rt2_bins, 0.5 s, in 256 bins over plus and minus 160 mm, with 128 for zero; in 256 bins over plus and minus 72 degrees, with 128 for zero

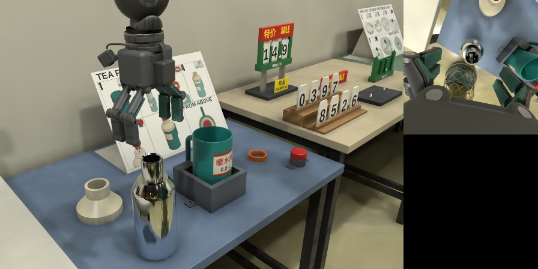R 676 20 273, -1 1 -100, 0 -100 -1, 112. Camera 270 486 546, 49 -77 -42, -84 -54 0

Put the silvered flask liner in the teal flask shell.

0 129 127 116 128 128 128 0
